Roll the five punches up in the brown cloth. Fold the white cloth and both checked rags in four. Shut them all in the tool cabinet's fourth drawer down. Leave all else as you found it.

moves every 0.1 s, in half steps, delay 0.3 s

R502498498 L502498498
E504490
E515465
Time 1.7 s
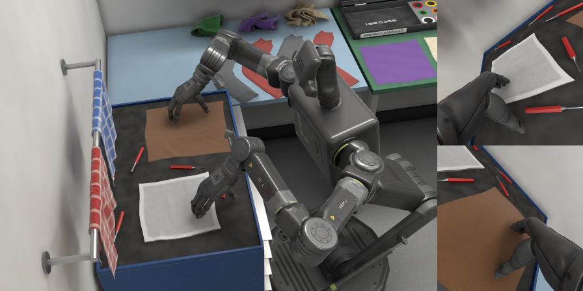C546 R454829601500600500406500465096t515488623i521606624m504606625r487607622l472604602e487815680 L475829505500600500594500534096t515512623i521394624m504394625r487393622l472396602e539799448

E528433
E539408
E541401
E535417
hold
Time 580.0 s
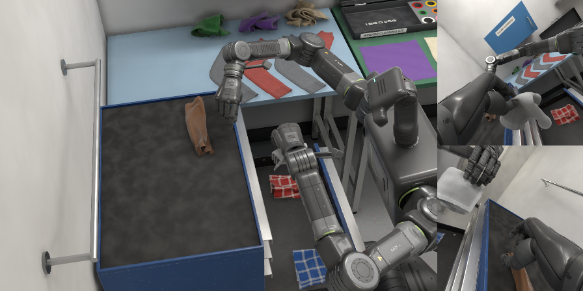C546 R490812571492592463480462410027t515518624i515576625m507544575r490541566l479539560e558803648 L533802536493586550512550414003t516463625i523444627m504446627r488453622l472451610e557793418

L507560514e493506509
L507556512498500500500e493502509
L505536508e494500506
L504516502e496506502
hold
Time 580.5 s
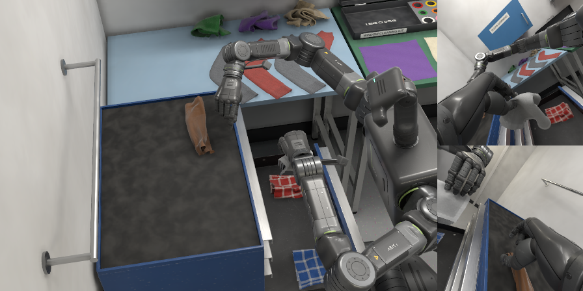C546 R490812571492593463480462410027t515518624i515576625m507544575r490541566l479539560e558803648 L537815540494587549511549414003t516463625i523444627m504446627r488453622l472451610e556795419

hold
hold
hold
L502500500
L504520506
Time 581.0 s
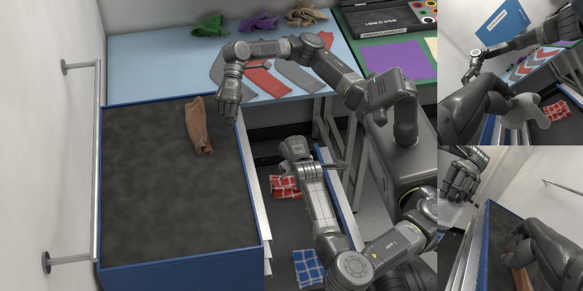C546 R490812571492593463480462410027t515518624i515576625m507544575r490541566l479539560e558803648 L538820541494587548511549413003t516463625i523444627m504446627r488453622l472451610e555795420

L505544510
L505560514498500500500
L505562514
L507560514e487504515
L507560514e485508517
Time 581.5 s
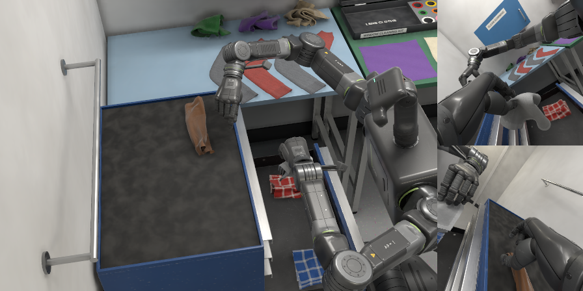C546 R490812571492593463480462410027t515518624i515576625m507544575r490541566l479539560e558803648 L538824542494587548511549413003t516463625i523444627m504446627r488453622l472451610e554796421

L507558514e483522517
L509560515498500500500
L511558517
L513560519
L514556521
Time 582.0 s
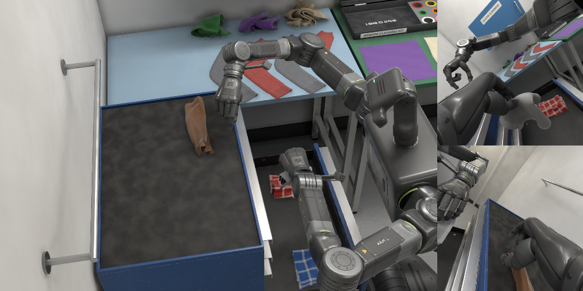C546 R490812571492593463480462410027t515518624i515576625m507544575r490541566l479539560e558803648 L539838545494588547511548413003t516463625i523444627m504446627r488453622l472451610e550799425

L514556521
L516556521
L516556521
L516556521
L518556521
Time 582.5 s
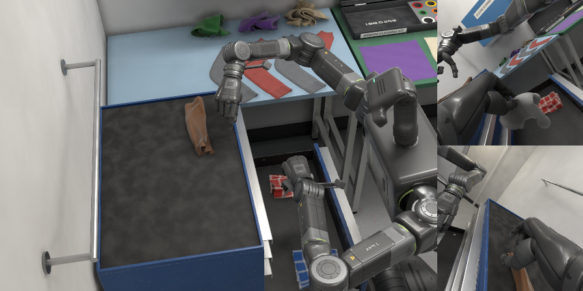C546 R490812571492593463480462410027t515518624i515576625m507544575r490541566l479539560e558803648 L541854551494588547511547412003t516464625i523444627m504446627r488453622l472451610e546815429

L518558521
L518556521
L518556523
L520554523
L520554525
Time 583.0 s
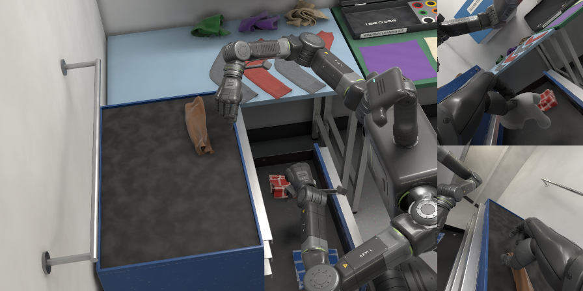C546 R490812571492593463480462410027t515518624i515576625m507544575r490541566l479539560e558803648 L544867556494588547512547413003t516464625i523444627m504446627r488453622l472451610e546833434

L524552524502500502500
L526552526504500502500
L528548526
L524544524504500500500
L522536520
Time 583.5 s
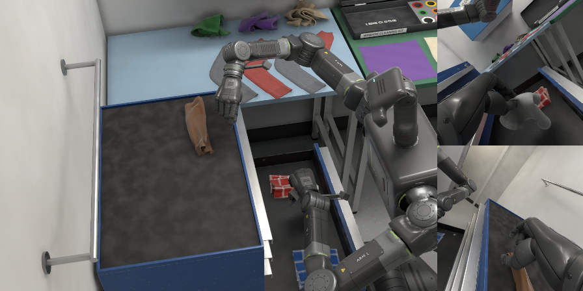C546 R490812571492593463480462410027t515518624i515576625m507544575r490541566l479539560e558803648 L549882563494588547511547413003t516464625i523444627m504446627r488453622l472451610e549848440

L517528515
L513518511502500502500
L506510504
hold
hold
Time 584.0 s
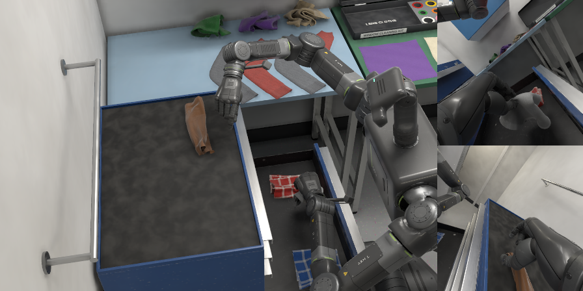C546 R490812571492593463480462410027t515518624i515576625m507544575r490541566l479539560e558803648 L554892568494587549512549414003t516463625i523444627m504446627r488453622l472451610e555861445

hold
hold
hold
E501510
E504535
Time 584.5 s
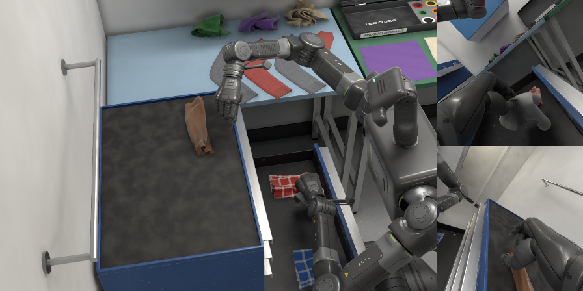C546 R490812571492593463480462410027t515518624i515576625m507544575r490541566l479539560e558803648 L555894569493587550511550414003t516463625i523444627m504446627r488453622l472451610e556863446

E508565
E511585
E511584
E508562
hold
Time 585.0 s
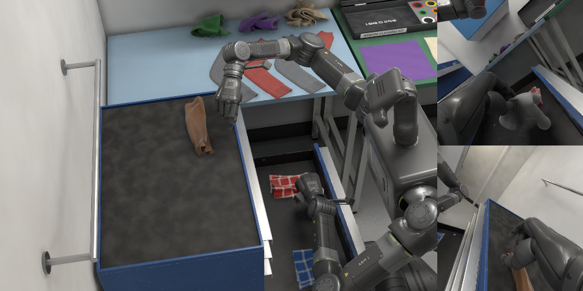C546 R490812571492593463480462410027t515518624i515576625m507544575r490541566l479539560e558803648 L555894569493587550511550414003t516463625i523444627m504446627r488453622l472451610e556863446

hold
hold
hold
hold
hold
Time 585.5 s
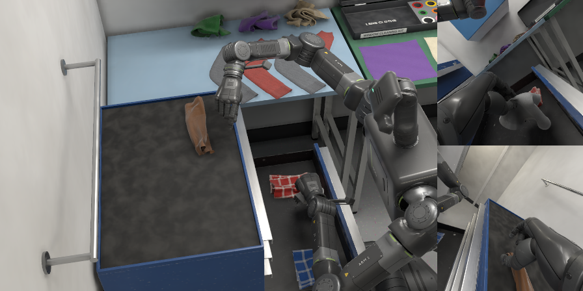C546 R490812571492593463480462410027t515518624i515576625m507544575r490541566l479539560e558803648 L555894569493587550511550414003t516463625i523444627m504446627r488453622l472451610e556863446

L502500498504500500500
L502504498508500500500
L502508496514500502500
L502510496518500502500
L500512496520500502500
L500512496518500504500
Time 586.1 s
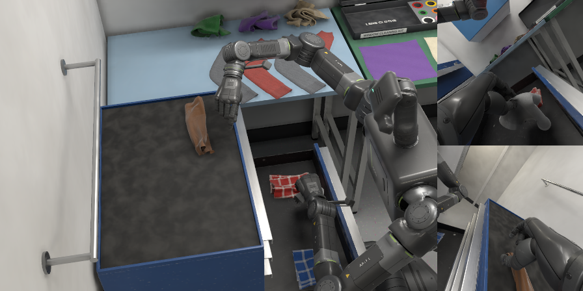C546 R490812571492592463480462410027t515518624i515576625m507544575r490541566l479539560e558803648 L555894569493585552511553416003t516463625i523444627m504446627r488453622l472451610e557864445

L500514494518500504500
L502516494520500504500
L502518494520500502500
L502520492518500502500
L502518492512500502500
